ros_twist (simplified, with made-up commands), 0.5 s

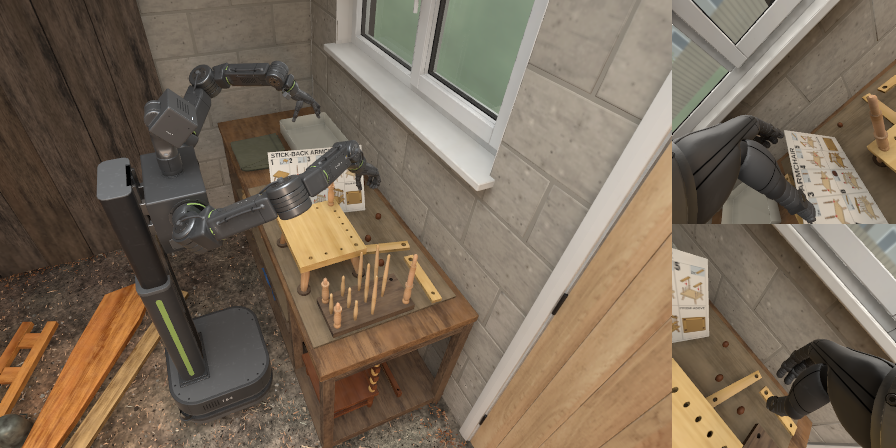R 647 -121 398, 0 0 -100, 98 20 0, 26, tips 13 20 105, 18 58 105, 3 58 105, -11 59 102, -23 60 92. L 562 236 495, 0 0 -100, -100 0 0, 81, tips 13 10 103, 18 -89 104, 3 -90 105, -11 -90 102, -24 -88 86. Base. Camera 113 -1102 1243, 29 67 -68, 92 -38 2

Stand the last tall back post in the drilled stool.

right_twist: {linear: {x: 0.048, y: -0.217, z: -0.068}, angular: {x: 0.01, y: 0.01, z: -0.16}}
right_gripper: {position: 0.026}
right_thumb: {thumb_x: 0.000, thumb_y: 0.000, thumb_z: 0.000}
right_index: {index_x: 0.000, index_y: 0.000, index_z: 0.000}
right_middle: {middle_x: 0.000, middle_y: 0.000, middle_z: 0.000}
right_ring: {ring_x: 0.000, ring_y: 0.000, ring_z: 0.000}
right_little: {little_x: 0.000, little_y: 0.000, little_z: 0.000}
left_twist: {linear: {x: 0.000, y: -0.001, z: 0.000}, angular: {x: 0.00, y: 0.00, z: 0.00}}
left_gripper: {position: 0.081}
left_thumb: {thumb_x: 0.000, thumb_y: 0.000, thumb_z: 0.000}
left_index: {index_x: 0.000, index_y: 0.000, index_z: 0.000}
left_middle: {middle_x: 0.000, middle_y: 0.000, middle_z: 0.000}
left_ring: {ring_x: 0.000, ring_y: 0.000, ring_z: 0.000}
left_little: {little_x: 0.000, little_y: 0.000, little_z: 0.000}
cmd_vel: {linear: {x: 0.000, y: 0.000}, angular: {z: 0.000}}
